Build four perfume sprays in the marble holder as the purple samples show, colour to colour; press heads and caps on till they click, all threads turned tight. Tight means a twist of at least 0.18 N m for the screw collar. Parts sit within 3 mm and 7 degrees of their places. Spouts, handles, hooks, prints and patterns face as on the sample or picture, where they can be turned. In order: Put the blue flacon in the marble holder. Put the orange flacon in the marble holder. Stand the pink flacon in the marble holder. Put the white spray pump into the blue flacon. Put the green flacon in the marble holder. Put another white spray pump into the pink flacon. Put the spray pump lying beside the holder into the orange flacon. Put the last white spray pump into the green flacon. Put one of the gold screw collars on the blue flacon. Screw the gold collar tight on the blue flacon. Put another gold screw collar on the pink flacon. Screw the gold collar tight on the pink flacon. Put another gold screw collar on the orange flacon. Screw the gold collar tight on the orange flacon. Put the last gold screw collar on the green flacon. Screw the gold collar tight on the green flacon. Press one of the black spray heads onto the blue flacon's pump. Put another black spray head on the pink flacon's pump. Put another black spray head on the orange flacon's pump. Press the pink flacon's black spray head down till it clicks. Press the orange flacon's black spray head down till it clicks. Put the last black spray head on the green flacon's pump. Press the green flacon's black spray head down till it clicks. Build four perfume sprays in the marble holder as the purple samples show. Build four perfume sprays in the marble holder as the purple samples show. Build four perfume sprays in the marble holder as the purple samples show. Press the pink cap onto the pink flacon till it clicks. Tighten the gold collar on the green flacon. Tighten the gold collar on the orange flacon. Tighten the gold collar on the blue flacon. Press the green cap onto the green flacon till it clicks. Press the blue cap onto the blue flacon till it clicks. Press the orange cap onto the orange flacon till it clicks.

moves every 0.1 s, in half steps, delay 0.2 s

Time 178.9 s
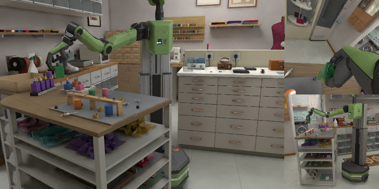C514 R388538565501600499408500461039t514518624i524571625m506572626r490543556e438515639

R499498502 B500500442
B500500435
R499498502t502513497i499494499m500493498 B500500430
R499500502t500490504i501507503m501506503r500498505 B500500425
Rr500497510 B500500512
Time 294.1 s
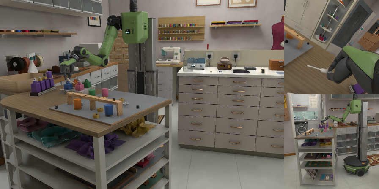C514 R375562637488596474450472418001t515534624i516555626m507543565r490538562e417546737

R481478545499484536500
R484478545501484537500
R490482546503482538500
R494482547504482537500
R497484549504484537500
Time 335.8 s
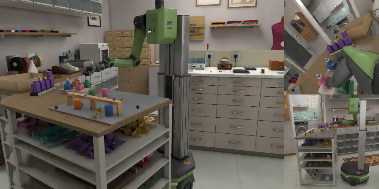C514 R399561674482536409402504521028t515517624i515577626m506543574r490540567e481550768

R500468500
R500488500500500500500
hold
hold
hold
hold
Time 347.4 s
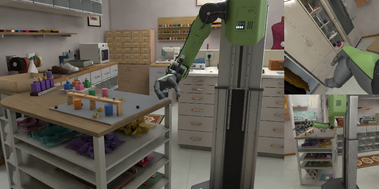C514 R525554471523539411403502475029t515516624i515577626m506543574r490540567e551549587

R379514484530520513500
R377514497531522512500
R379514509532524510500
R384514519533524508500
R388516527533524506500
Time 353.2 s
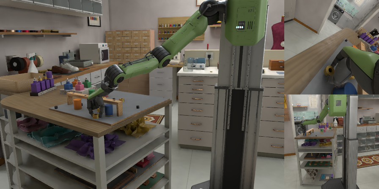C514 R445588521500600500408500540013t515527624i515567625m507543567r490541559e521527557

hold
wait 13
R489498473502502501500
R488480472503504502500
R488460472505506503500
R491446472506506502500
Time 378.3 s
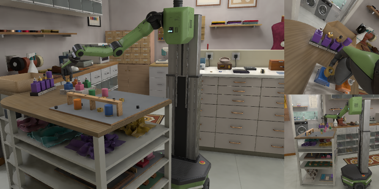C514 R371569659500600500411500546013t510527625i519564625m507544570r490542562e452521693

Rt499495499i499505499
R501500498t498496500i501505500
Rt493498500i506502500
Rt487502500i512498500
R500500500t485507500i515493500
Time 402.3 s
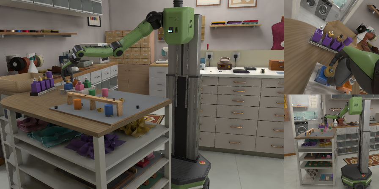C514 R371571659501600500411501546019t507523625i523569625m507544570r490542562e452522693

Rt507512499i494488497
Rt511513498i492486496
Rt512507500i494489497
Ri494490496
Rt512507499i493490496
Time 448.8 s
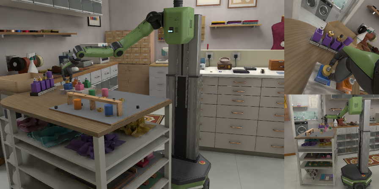C514 R371571659500600500411500545005t510534624i522562625m506545570r490541563e453522694

Rt494497500i505501500
Rt492503500i507496500
Rt491506500i507494500
Rt495507500i504494500
Rt502508500i499493499
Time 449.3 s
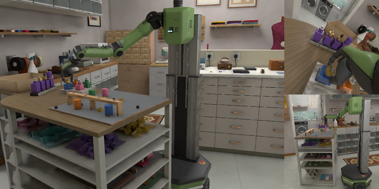C514 R371572659500600500411500545015t502527624i529568625m506545570r490541563e453522693

Rt509512500i494489498
Rt511513499i492486497
Rt512508500i494489498
Ri494489497
Ri494489496
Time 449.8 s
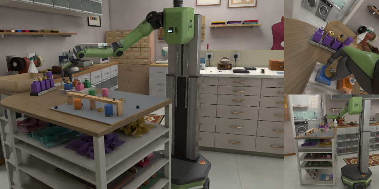C514 R371571659500600500411500545002t500536625i531561626m506545570r490541563e453522694

Rt510507499
hold
hold
hold
hold
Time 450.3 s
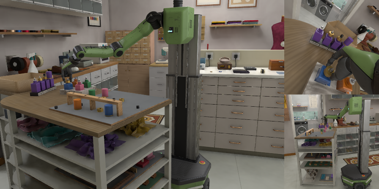C514 R371571659500600500411500545004t503534625i530561626m506545570r490541563e453522694

hold
Rt506510498
Rt501503499i498496498
Rt496497500i502502499
Rt497495500i502504499
Rt502493500i498506500
Rt509492500i492507500
Rt513493500i487506500
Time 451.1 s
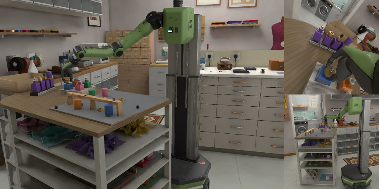C514 R371572659500600500411500545007t499532624i531564625m506545570r490541563e453522694

Rt501500500i499500500
Rt499500500i500499500m500500501
Rt506498500i495501500m500499504r500499503
hold
Rt506496500i495502501r500500503
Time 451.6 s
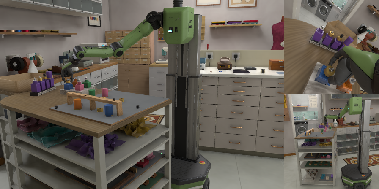C514 R371572659500600500411500545017t507526625i524569625m506545570r490541563e453522694

R500498500i497501500
R498498499
hold
hold
hold
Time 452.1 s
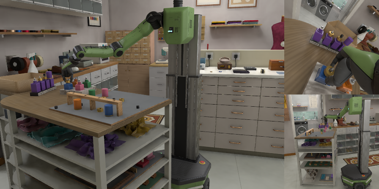C514 R371571659500600500411500545022t515521625i515572625m506544574r490540566e453522693

Rt500506500i500495500
hold
Rt500506500i500495500
Rt500500499i500495500
Rt500502500i500499500
Rt501508498i501495498m500500499r500500499
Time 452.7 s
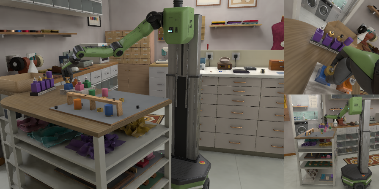C514 R371571659500600500411500545015t515526625i515568625m506544574r490540566e453522693

Rt501513497i501491497m500500497r500500497
Rt501514496i502488497
Rt501513497m500500497r500500497
Rm500500497r500500497
Rt501512497m500500497r500500497
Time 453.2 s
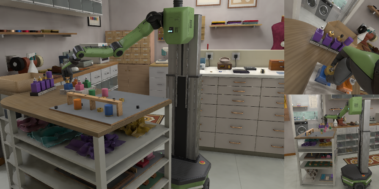C514 R371571659500600500411500545013t515528624i515567625m507544571r490541564e453522693

Rm500500497r500500497
hold
Rm500500497r500501497
hold
Rm500500497r500501498
hold
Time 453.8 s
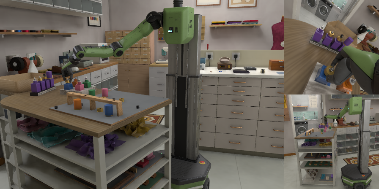C514 R371571659500600500411500545013t515528624i516567625m507544566r490541559e453522693

Rm500501498r500501499
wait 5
Rt501511497i501489497m500500501r500500501
Rt500499500i500501500m500500502
Rt500495500i501505500m500500503r500499502
Rt495497500i505504500r500499502
Rt489500500i511500500m500500502r500499503
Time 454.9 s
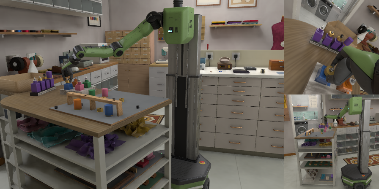C514 R371571659500600500411500545015t515526624i515568625m507545564r490543557e453522693

Rt484506500i514494500
Rt486508500i512492500m500500502
Rt495509500i505492500r500500501
Rt505512499i497489498
Rt511514498i492487496m500500501r500500501
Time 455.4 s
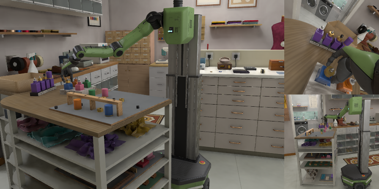C514 R371571659500600500411500545010t497530625i532564625m507545567r490541560e453522693

Rt512508500
Rt512507500r500500501
Rt512507499i494490497
Rt513508498i493490496
Rt513508497i492490496m500500501
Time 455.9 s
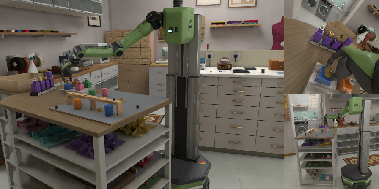C514 R371571659500600500411500545003t502535625i529561625m507545568r490541562e453522693

Rt514508497i492490496
Rt515509497i493489496
Rt511509497i495490496
Rt510508497
Rt505493501i497507501
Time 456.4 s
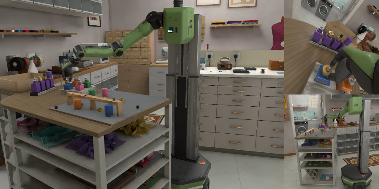C514 R371571659500600500411500545003t511535623i519560624m507545569r490541562e453522693

Rt505490501i498510502
R499498494t505489501i498512501
Rt501494500i501507500
R500500500t491499500i508502500
Rt485504500i515496500
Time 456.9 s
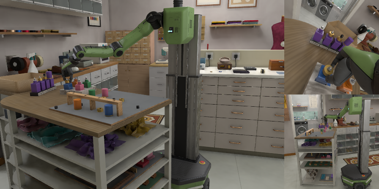C514 R371571658500600500410500545018t516524624i515570625m507545569r490541562e453522693

Rt484508500i515492500
Rt491509500i509491500
Rt501511500i500490499
Rt509513499i494487497
Rt511513498i492487496
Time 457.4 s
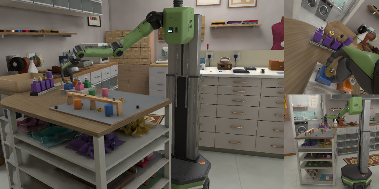C514 R371571659500600500411500545007t498531624i533563625m507545569r490541562e453522693

Rt512508500i493490497
Rt512507499
Rt512508498i493490496
Rt513508497i493490495
Rt513509497i492490495
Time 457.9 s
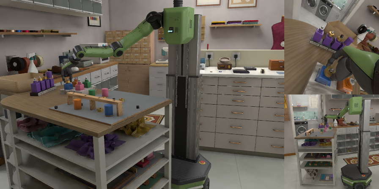C514 R371571659500600500411500545005t502534624i529562626m507545569r490541562e453522693

Rt514510497i492489496
Rt515510497i493489496
Rt511509497i496490497
hold
Rt505492501i498509502
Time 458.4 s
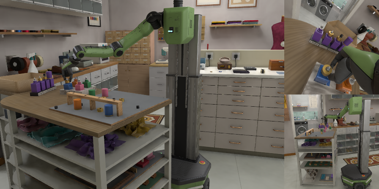C514 R371571659500600500411500545003t511535623i517560624m507545569r490541562e453522693

Rt505489501i498512502
Rt504490501i499512501
Rt496496500i505505500
Rt487502500i512499500
Rt483506500i516494500
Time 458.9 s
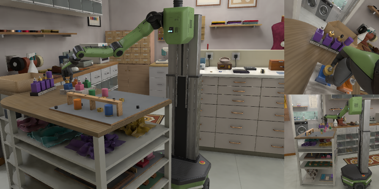C514 R371571658500600500410500545019t516524624i515570625m507545569r490541562e453522693

R502500501t488509500i513491500
Rt497510500i504491499
Rt506512500i496488498
Rt511513499i492487497
Rt512508500i493489497
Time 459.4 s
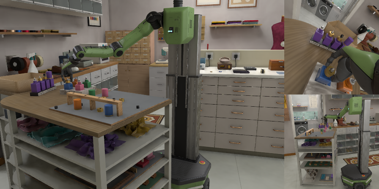C514 R371571659500600500411500545004t499534624i532561625m507545569r490541562e453522693

Rt512507499i493490496
Ri493490496
Rt512508498i492490496
Rt513509497i492490495
Rt515509497i493489496
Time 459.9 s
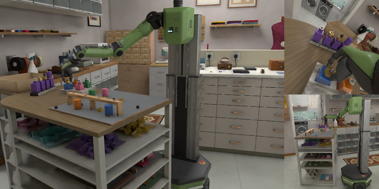C514 R371571659500600500411500545005t502534624i528562626m507545569r490541562e453522693

Rt515510497i494489496
Rt511509497i495490497
Rt509509497
Rt505493501i497507501
Rt505490501i498511501
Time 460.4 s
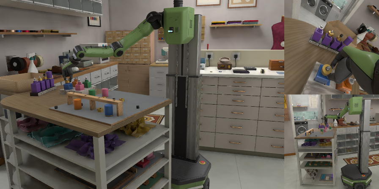C514 R371571660500600500411500545002t512535623i517559624m507545569r490541562e453522694

Rt505489501i498511501
Rt500494500i503506500
Rt490499500i510501500
Rt483505500i515496500
Rt484509500i514492500
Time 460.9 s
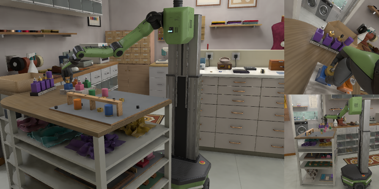C514 R371572658500600500410500545019t515523624i517571625m507545569r490541562e453522693

Rt492510500i507491500
Rt503511500i499490499
Rt510513499i493487497
Rt511512498i493487496
Rt512507499i494490497
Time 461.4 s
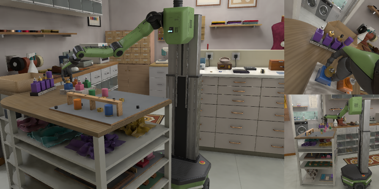C514 R371571659500600500411500545003t499535625i531560625m507545569r490541562e453522693

hold
Rt511507499i493490496
hold
Rt511508498i493490496
Rt512509498
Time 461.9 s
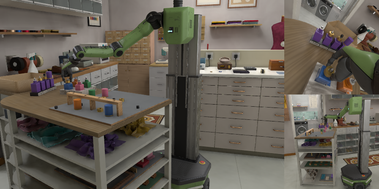C514 R371571659500600500411500545005t503534624i528562625m507545569r490541562e453522693

Ri494490496
Rt512509498
hold
Rt499494500i501504500
Rt497492500i503507500
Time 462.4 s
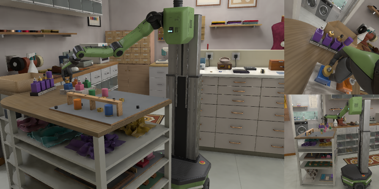C514 R371571659500600500411500545006t508533624i522563625m507545569r490541562e453522693

Rt496493500i503506500
Rt495498500i505501500
Rt493503500i507497500
Rt492505500i507494500
R500500500t495506500i504494500
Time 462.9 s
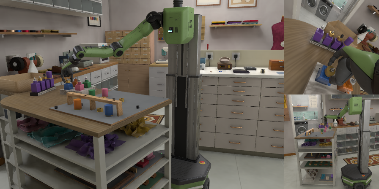C514 R371572659500600500411500545015t503526624i527568625m507545569r490541562e453522693

Rt502508500i499492499
Rt509512500i494489498
Rt512513499i492487497
Rt512508500i493490497
hold
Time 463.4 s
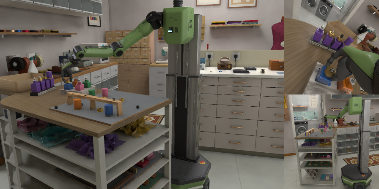C514 R371572659500600500411500545002t500535624i531560625m507545569r490541562e453522693

Rt511507499
Ri495489496
hold
Rt510508499i494490496
hold
hold
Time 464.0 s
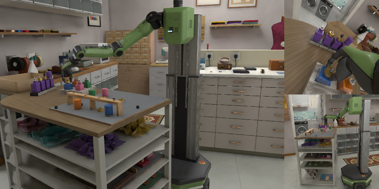C514 R371572659500600500410500545005t502534624i529561626m507545569r490541562e453522693

Rt511509499
Rt507510498
Rt502503499i500496498
Rt498496500i503502500
Rt498495500i503504500
Rt502493500i498506500
Rt508493500i492506500
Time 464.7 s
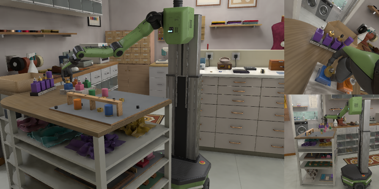C514 R371572659500600500410500545006t501533624i529563625m507545569r490541562e453522693

Rt512494500i488505500
Rt501500500i499500500
Rt499500500i500500501m500500501
Rt505498500i496501500m500499504r500499504
Rm500499504
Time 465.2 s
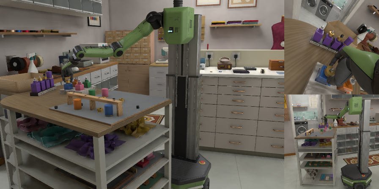C514 R371572659500600500411500545019t509524624i521570625m507545569r490541562e453522693

Rt506497500i496502499m500499503
R500498500i497501500
R499498502i498501500
hold
hold
